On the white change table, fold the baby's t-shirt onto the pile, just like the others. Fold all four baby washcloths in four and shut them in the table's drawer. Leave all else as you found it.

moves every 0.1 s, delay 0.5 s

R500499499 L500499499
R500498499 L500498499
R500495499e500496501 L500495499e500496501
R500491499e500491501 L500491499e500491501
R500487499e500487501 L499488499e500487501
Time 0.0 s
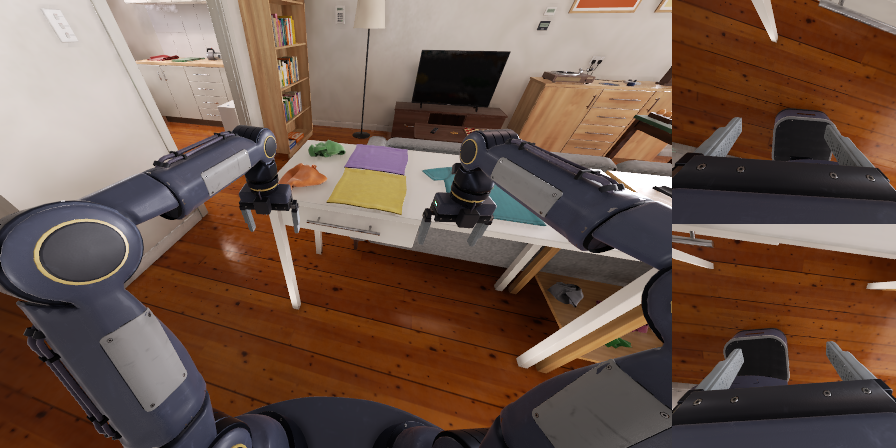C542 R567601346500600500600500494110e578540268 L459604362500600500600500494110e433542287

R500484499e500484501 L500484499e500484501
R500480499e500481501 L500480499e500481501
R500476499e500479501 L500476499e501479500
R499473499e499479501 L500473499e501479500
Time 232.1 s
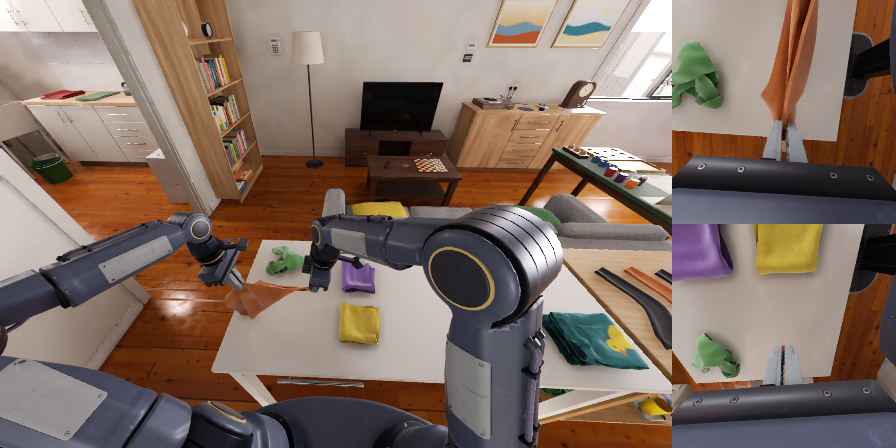C542 R485642340478598501498500400002e537543285 L431642343522598499495500400005e386568274

hold
R502499499
hold
hold
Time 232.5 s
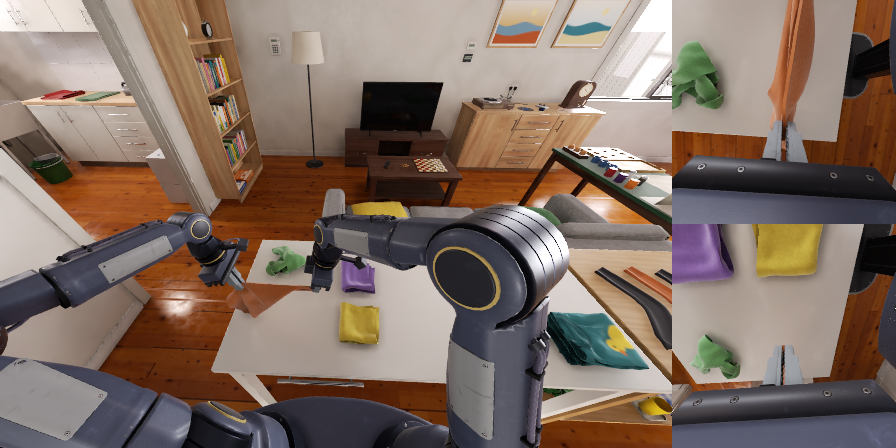C542 R487642340479598501498500400002e538543285 L431642343521598499495500400005e386568274

hold
hold
hold
hold
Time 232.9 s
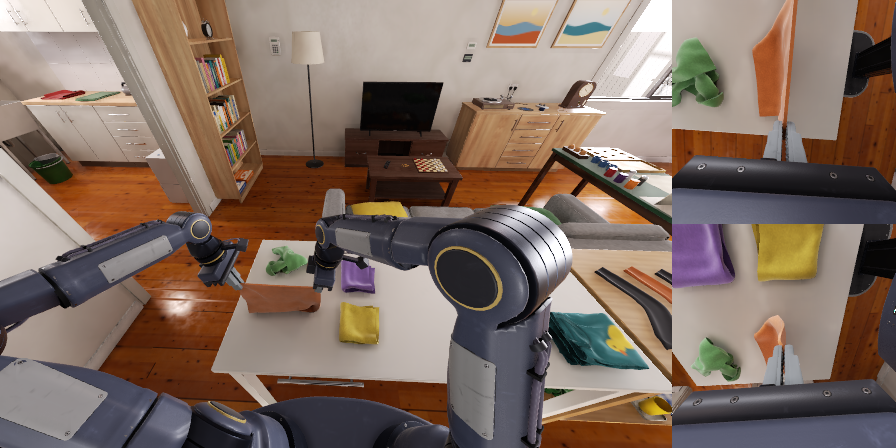C542 R488642340479598501498500400002e538543285 L431642343521598499495500400005e386568274

hold
hold
hold
hold
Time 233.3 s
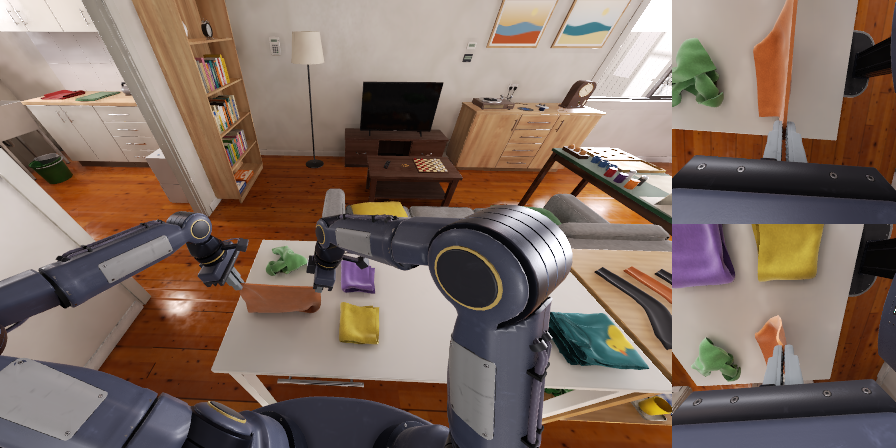C542 R488642340479598501498500400002e538543285 L431642343521598499495500400005e386568274

hold
hold
hold
hold
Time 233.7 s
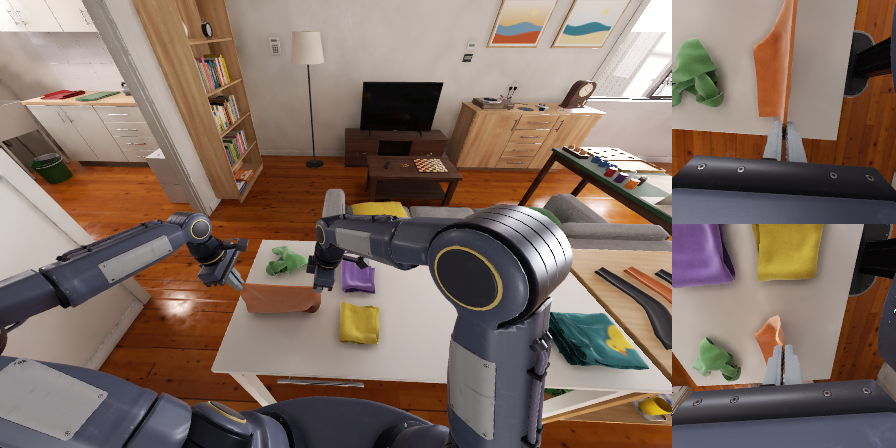C542 R488642340479598501498500400002e538543285 L431642343521598499495500400005e386568274

hold
hold
hold
hold
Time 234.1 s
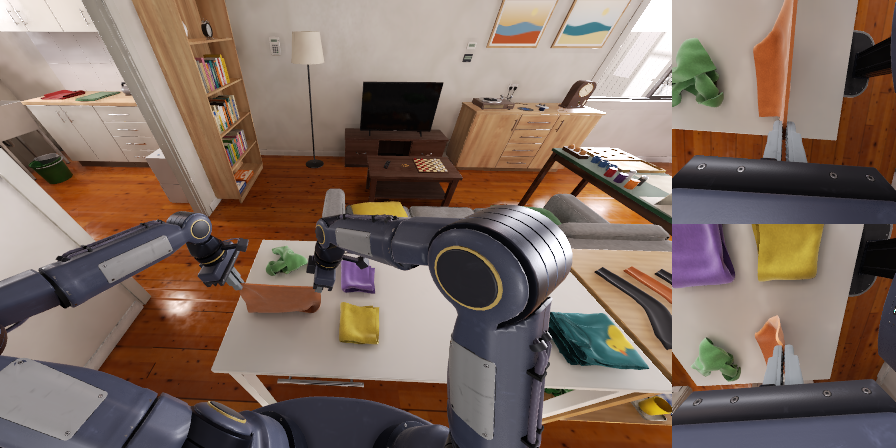C542 R488642340479598501498500400002e538543285 L431642343521598499495500400005e386568274

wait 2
R501494500501501500500 L501493500500500501490
R501488502501501499500 L501488502501500501500
R501483503501501498500 L502482504501500502500e503496500
R501480504501501498500 L502479505502500502500
R501478505502501498500 L502478505502500502500
R501478505502502498500 L502478505502500502500
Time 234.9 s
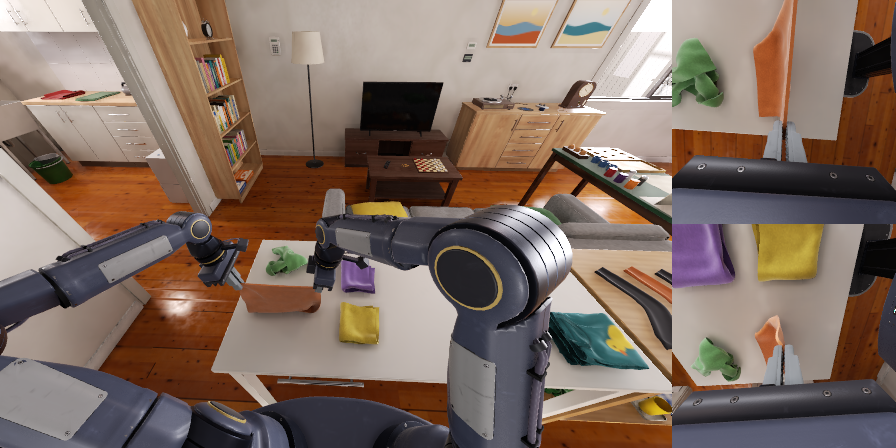C542 R488641340479598501497501400002e538543284 L431641343521598499495500400005e387567274

R501478505502502497500 L502477505502500502500
R501478505 L502478505502500502500
R501482504501501498500 L501482504501500502500
R501487503 L502487503501500502500
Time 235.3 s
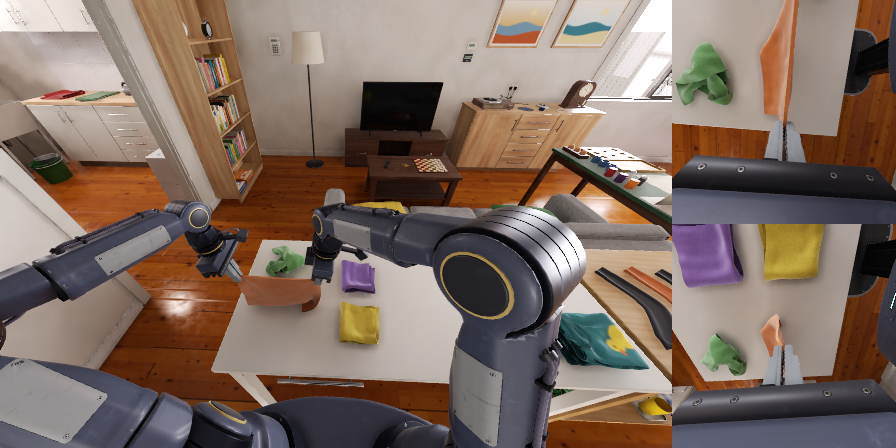C542 R487632343482598504496503400002e538542282 L431632346518598502495502400003e389564274

L501493501
R501498499
R501499499501501500500
hold
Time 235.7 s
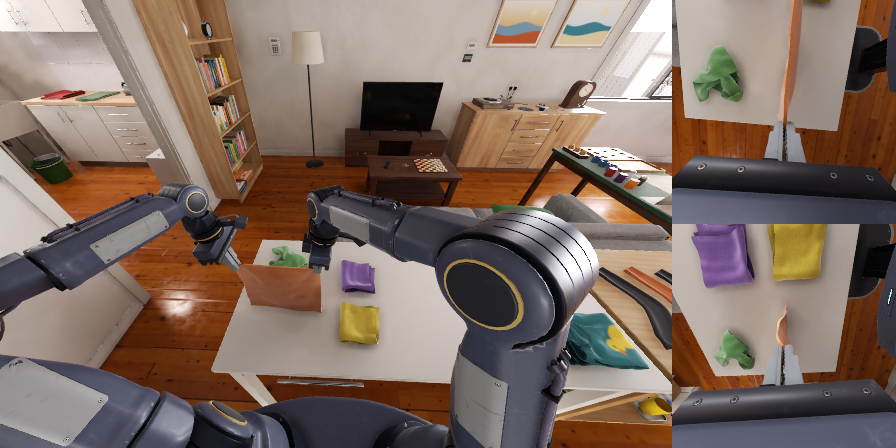C542 R488624345486599506495505400002e538541280 L432624348515599503495504400003e392561274

L501499499501500500500
R501499499500500500500
hold
hold
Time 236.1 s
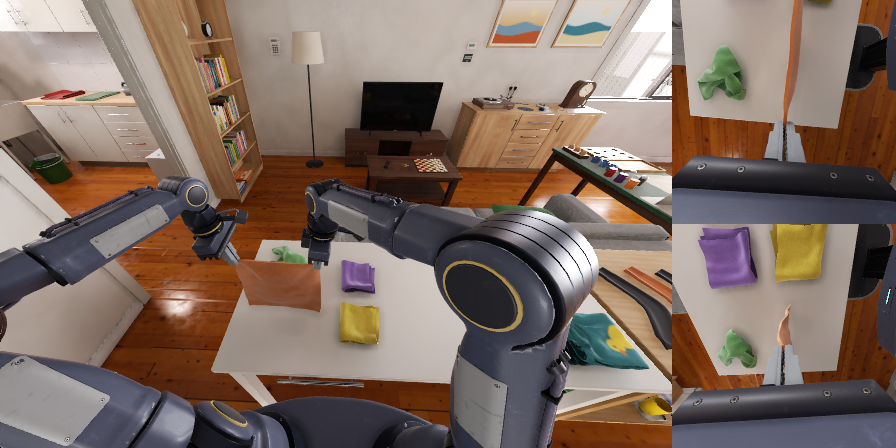C542 R487622345486599506494506400002e537541279 L432622348514599504495505400003e393560274

hold
hold
hold
hold
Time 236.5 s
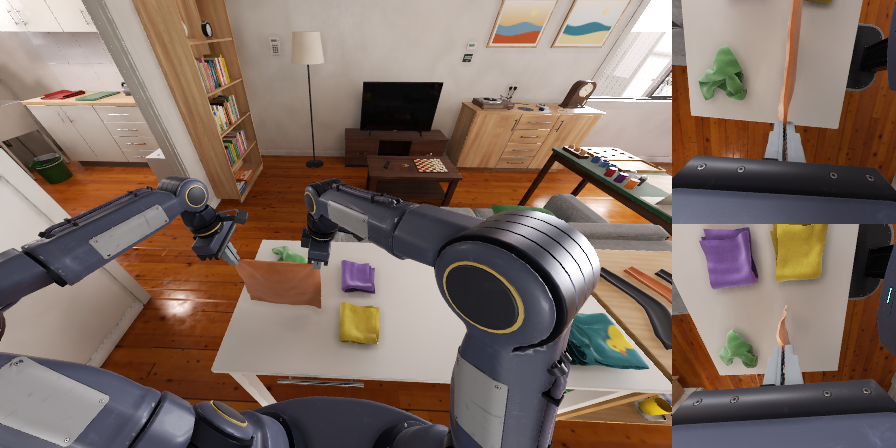C542 R487622345486599506494506400002e537541279 L432622348514599504495505400003e393560274

hold
hold
hold
hold
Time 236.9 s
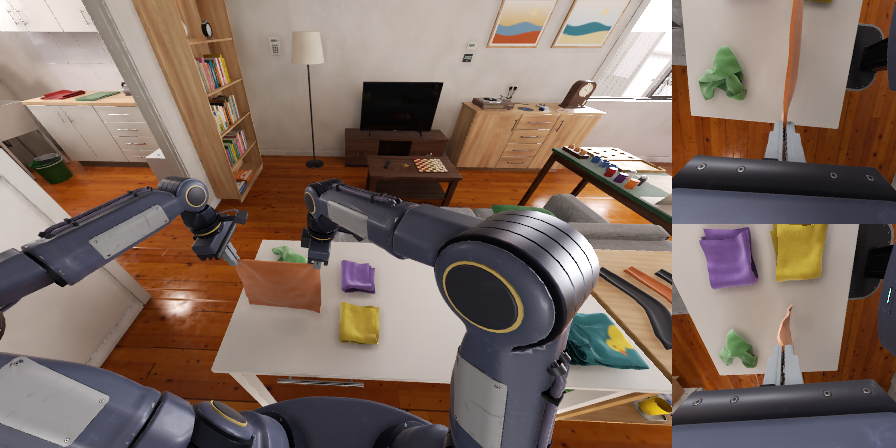C542 R487622345486599506494506400002e537541279 L432622348514599504495505400003e393560274

hold
hold
hold
hold
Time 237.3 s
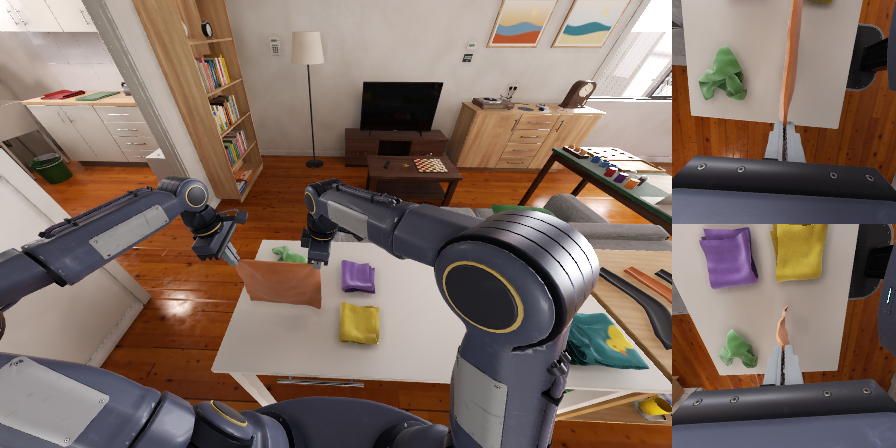C542 R487622345486599506494506400002e537541279 L432622348514599504495505400003e393560274

hold
hold
hold
hold
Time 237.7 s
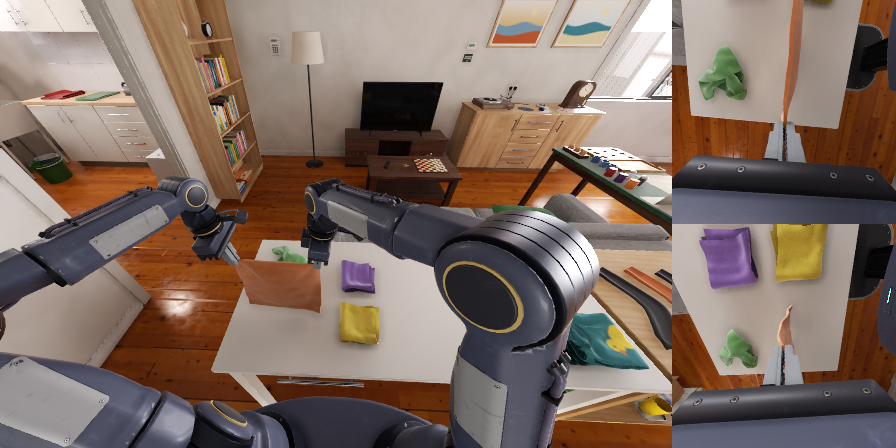C542 R487622345486599506494506400002e537541279 L432622348514599504495505400003e393560274

hold
hold
hold
hold
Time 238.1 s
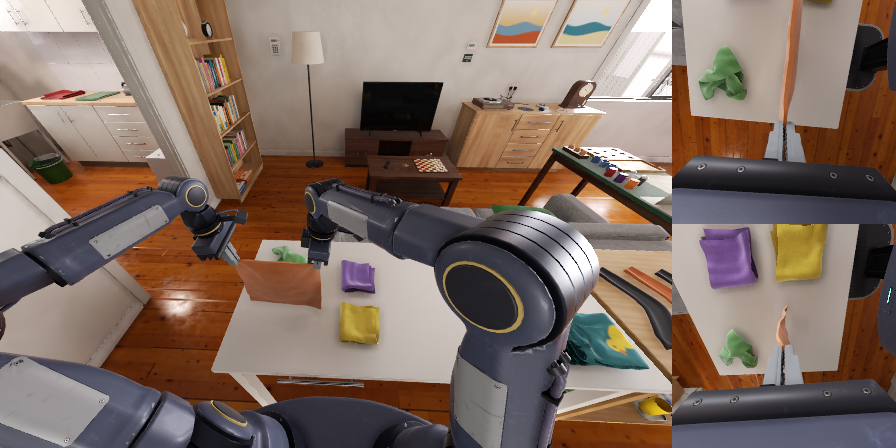C542 R487622345486599506494506400002e537541279 L432622348514599504495505400003e393560274

hold
hold
hold
hold
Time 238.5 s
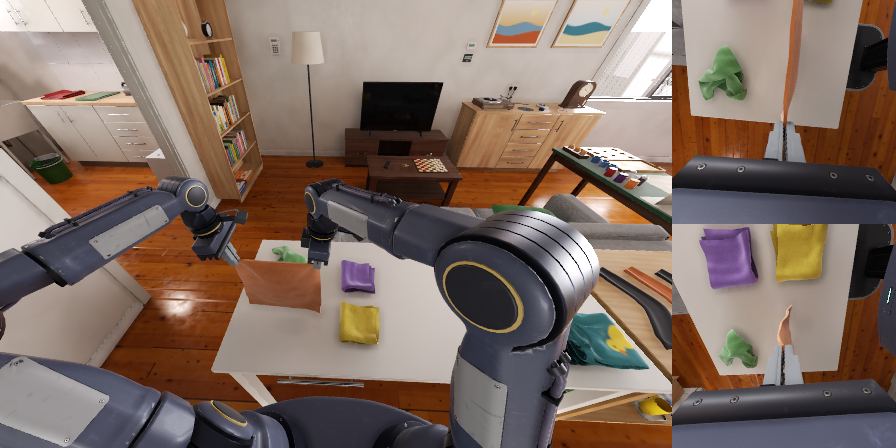C542 R487622345486599506494506400002e537541279 L432622348514599504495505400003e393560274

R501503495501500499500 L501503495501500501500
R500508490501500498500 L501507490502499502500
R500512486502500497500 L501511486503499503500
R500514484502500496500 L501514483503500504500e502495485
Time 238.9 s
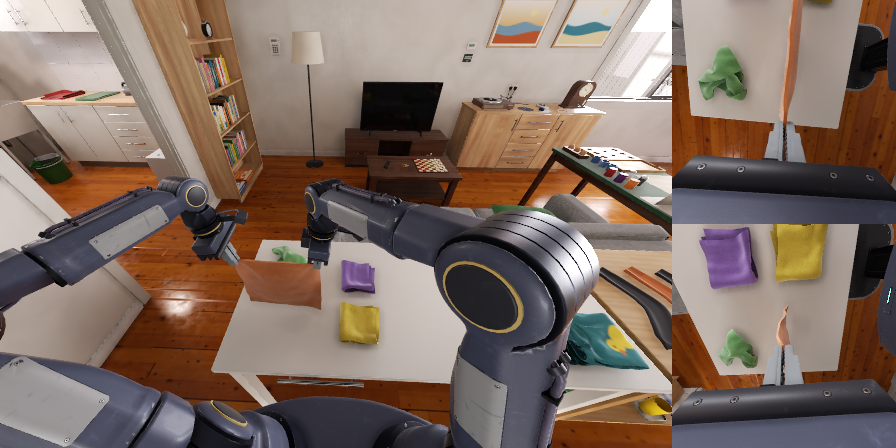C542 R487622345486599506494506400002e537541279 L432622348514599504495505400003e393560274

R500514483502501498500 L500514482503500503500
R500515482503501499500 L500514482
R501515481 L500514482502500500500
R500515481502500500500 L500514481503500500500
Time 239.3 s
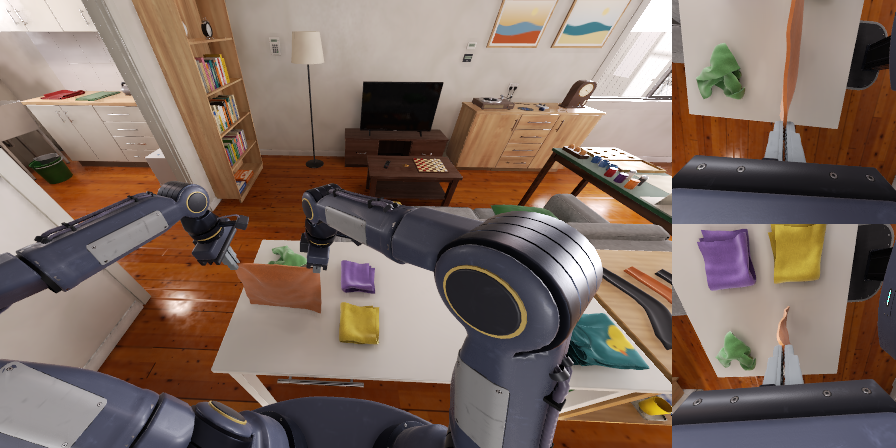C542 R487627341490599508495508400002e536540277 L432627344511599507496508400003e394558270

R500514481503500500500 L500515481503500500500
R500514482503500500500 L501514482502500500500
R500515482 L500515482502500500500
R500515483501500500500 L500515483502500500500
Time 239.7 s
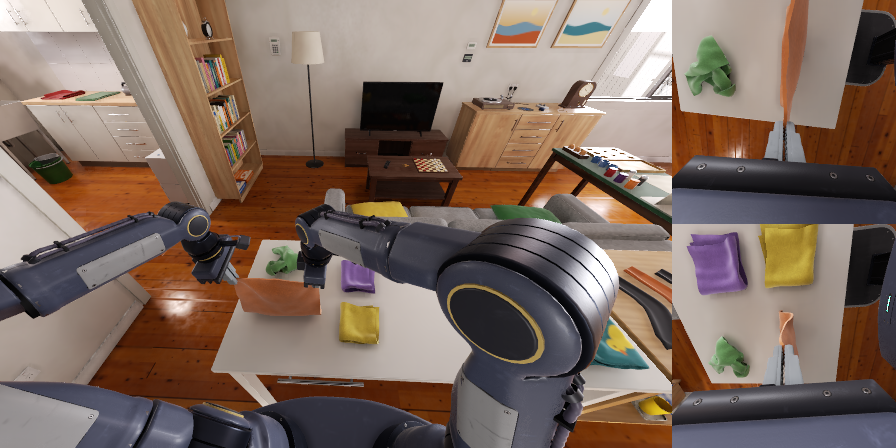C542 R487633334492599511494511401002e535539273 L431633337509599511496511401003e394556262

R500515482502500500500 L501515483
R501515482 L500515483502500500500
R501516483502501500500 L500515482
R500516483 L500515482
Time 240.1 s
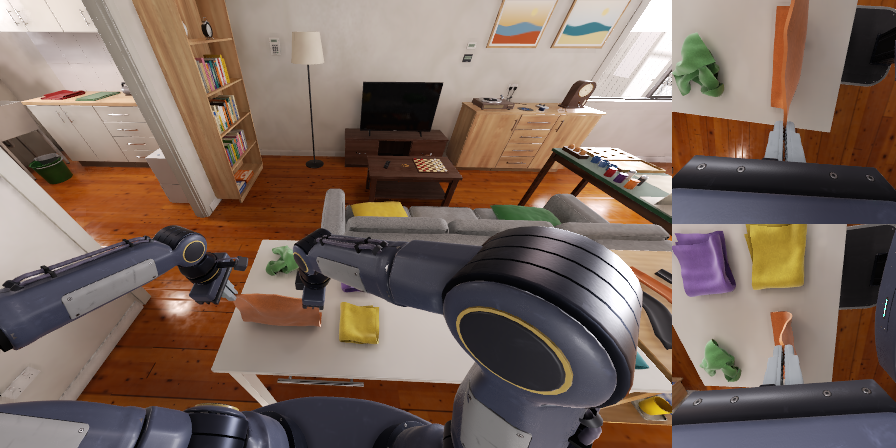C542 R486639327492599514495514401002e534538270 L431639330509599514496514401003e394555255

R500516483 L500516483501500500500
R501516483500500501500 L501516483500500500500
R501516482499500501500 L501516482499500500500
R500515483498500500500 L500515483499500500500
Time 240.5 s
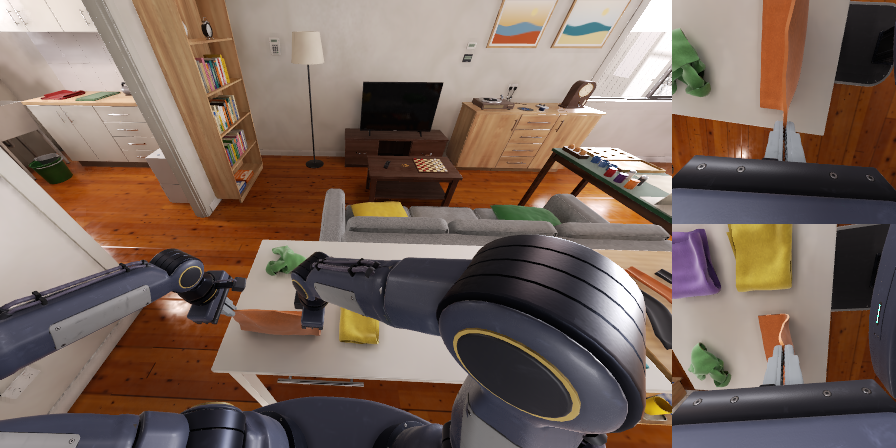C542 R486648319493598517494517402002e532538267 L430647322509598516496516401003e393557250

R500513486 L500513486499500500500
R500510489499500500500 L500510489499500500500
R501505494 L501504494
hold
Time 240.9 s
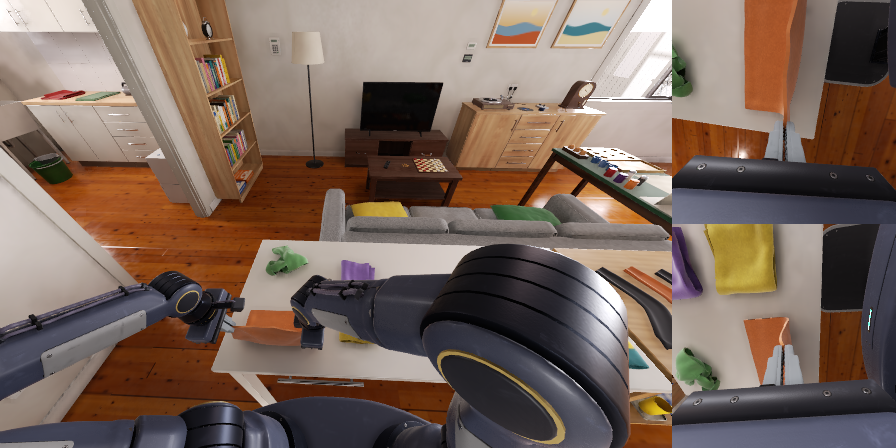C542 R486655312492598516494515401002e528539266 L430655315510598515496515401003e392558247

hold
hold
hold
R501500504498500500500 L501500504498500501500
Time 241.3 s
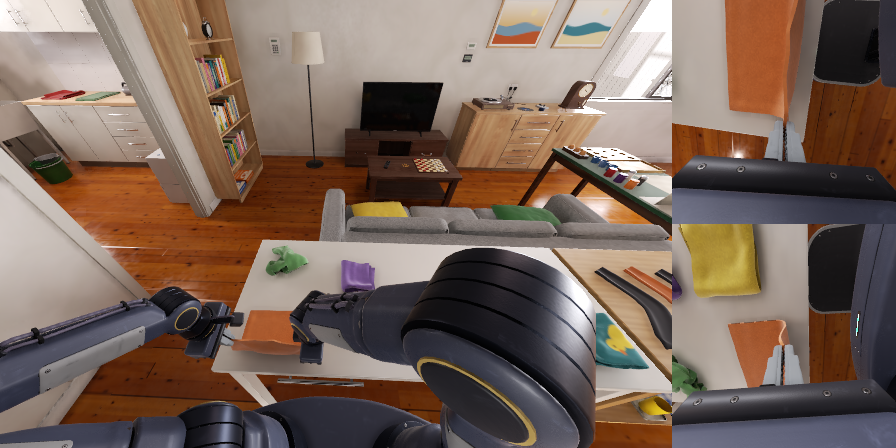C542 R485659308492599514494514401002e526540266 L430659311510599514496514401003e392558246

R501500509495500500500 L501501509495500502500
R501502514492500499500 L501502514493500503500
R500503516491500499500 L500502517491500502500
R500503517491500499500 L500503518490500502500
R500504516491500499500 L500505516491500502500
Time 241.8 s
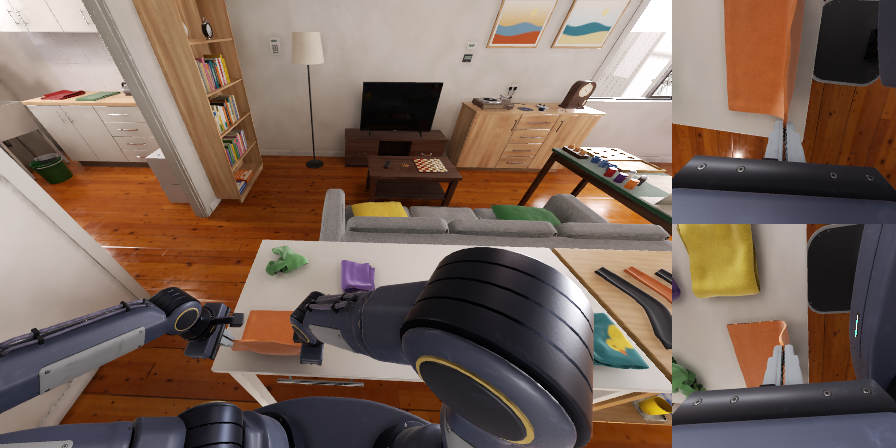C541 R485659309492599513494513401002e526540268 L430659312509599512496513401003e393558248

R501506515491500500500 L501506515492500502500
R502508515491500500500 L501507515492501501500
R501509516491500501500 L501509515491501501500
R500510515492500501500 L501510514491500501500
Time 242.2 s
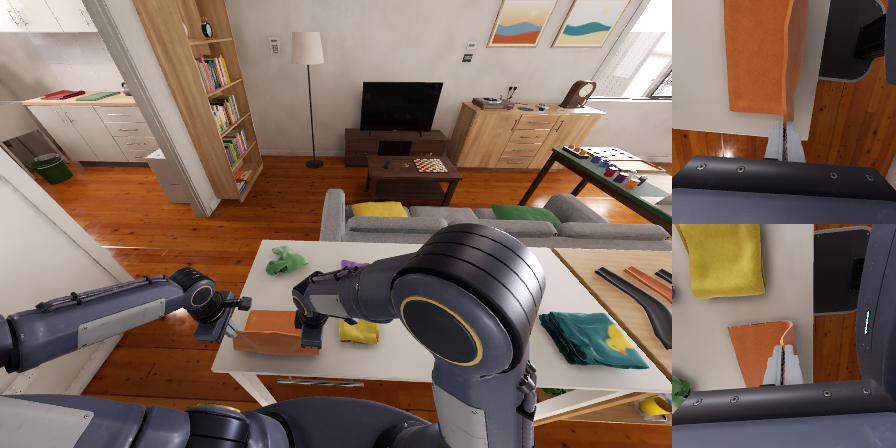C542 R485660317494600499495498400002e526543279 L430660320506600497495498400003e390561263

R501510514492500501500 L501510514492500501500
R501511514492500500500 L501510513492500500500
R501512514492500500500 L501511513492500500500
R501512513493499501500 L501512513492501501500
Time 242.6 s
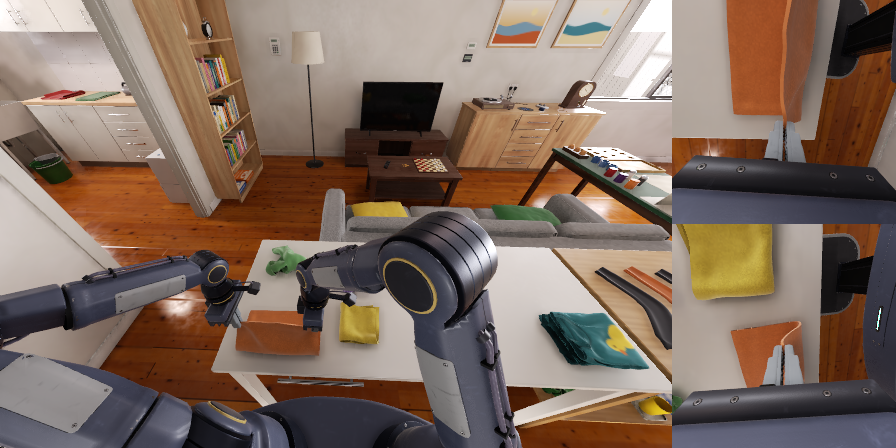C542 R485664323494599486495486401002e526549290 L430664326504599486495486401003e386570278

R501512513493500501500 L501513513492501501500
R501513513492500501500 L501513512493500501500
R501514512492500501500 L500513511493500500500
R501514511493500500500 L500513511493500500500
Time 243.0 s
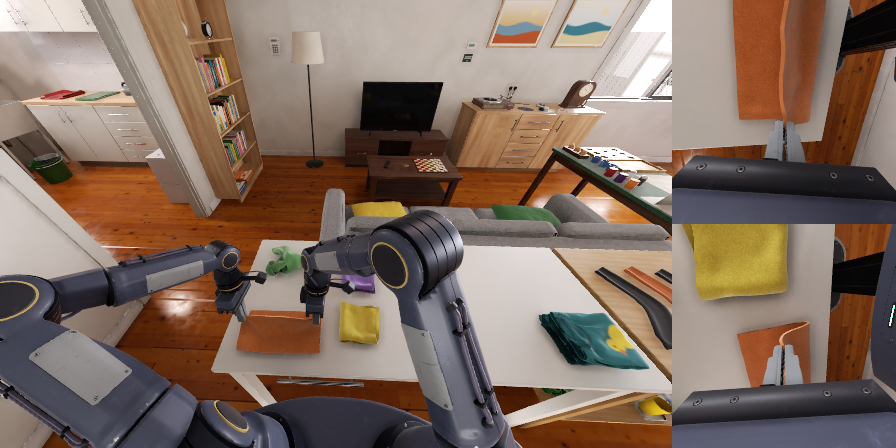C542 R485669330494596473495473404002e525557301 L430670333504596472495472404003e386579290

R500515510494500500500 L501514510494500501500
R500515509494500501500 L501514509494500501500e506521518
R501513507495500501500 L501512507495500500500e505520515
R501509505496500500500 L501510504496500500500e504515511
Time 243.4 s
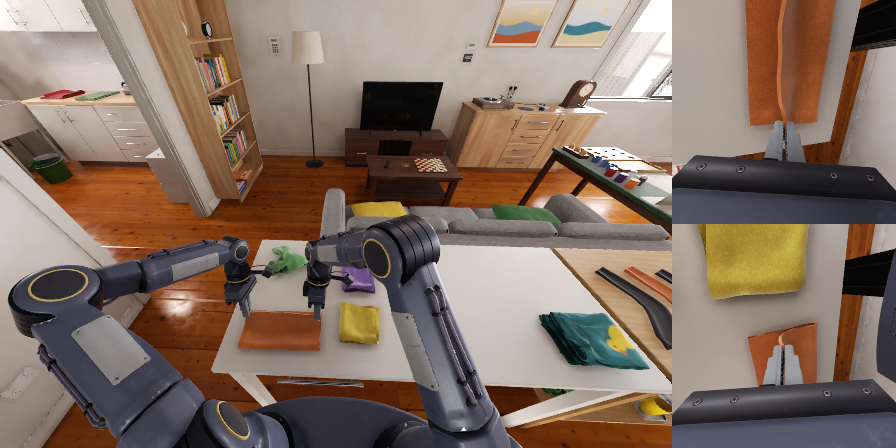C542 R485675336493593463496463407002e524567310 L430675338503593463494463407003e388588301

R501504501 L501505501
hold
R501500499
hold
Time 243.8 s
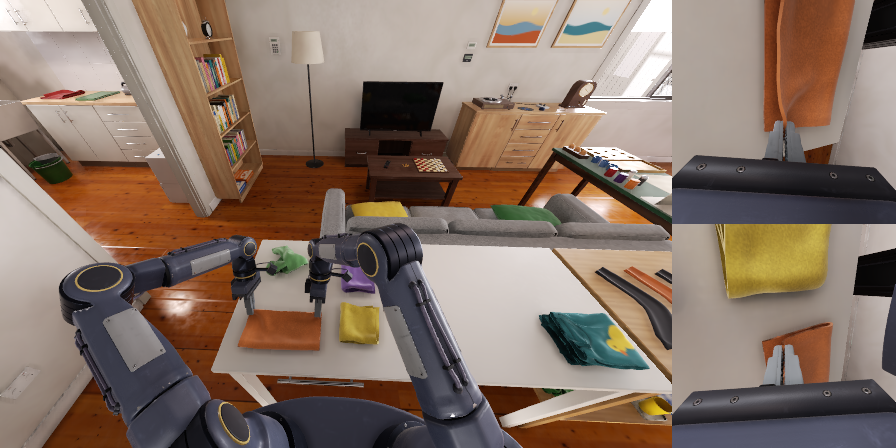C542 R485681340492589455496455411002e523578316 L430681342503589454495454411002e390596308

R501499499499500500520 L500499500500500500519
R501497499 L500497500
R501496500 L501495500
R501495501 L501494501
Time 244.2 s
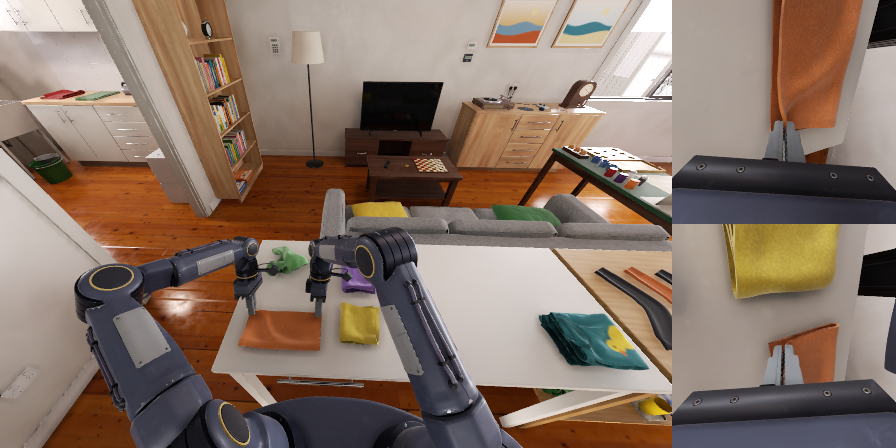C542 R485683341492588454496454412002e523580318 L430683343503588453495453412002e391598310

R501495501 L501495501
R501496501 L501496501
R501496502 L501496502
R501492505 L501491505
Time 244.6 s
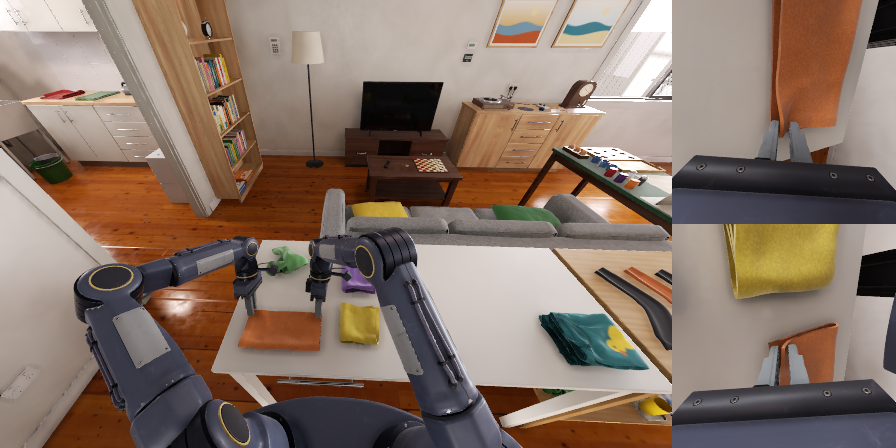C542 R485682341492588453496453412022e523580318 L430682343503588453495453412021e391598310

R501486508 L501486507
R502480509 L502481508
R502479507 L502479507
R501487504 L501486504
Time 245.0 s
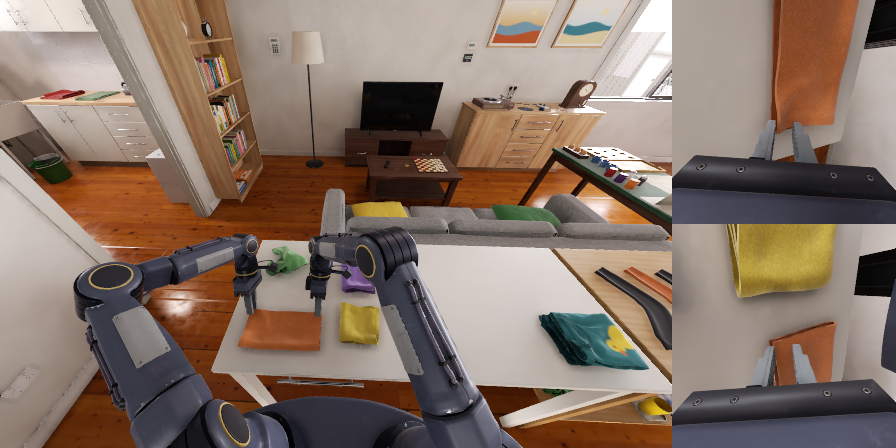C542 R485681342492588453496453412022e523580318 L430681344503588453495453412021e391597310

R500495500
L501499499
hold
R502499499 L501499499500500500503
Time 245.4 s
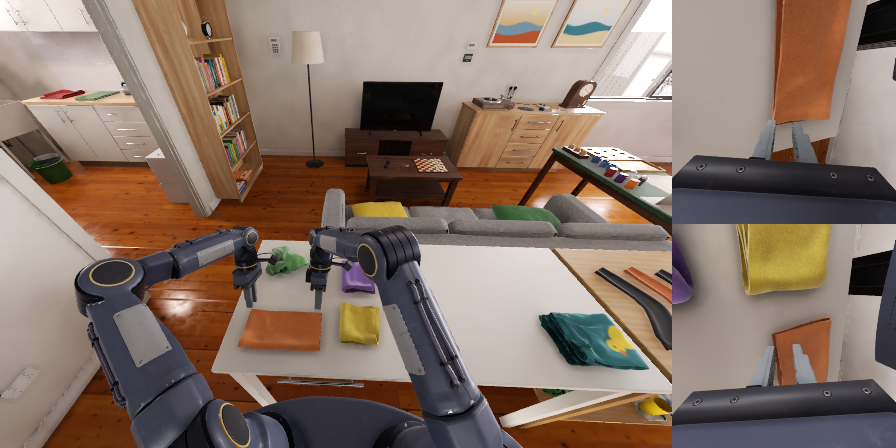C542 R486672346492588453496453412022e524578317 L430673348503588453495453412021e393594311

R503498500502498501500 L501499498501497501500
R504497501503497502500 L502498497503493503506
R506494502504496502500 L502497496504489505500
R509493503505495502500 L502496495505487505509e495492490
R509493503506494502500 L503497494506486505500
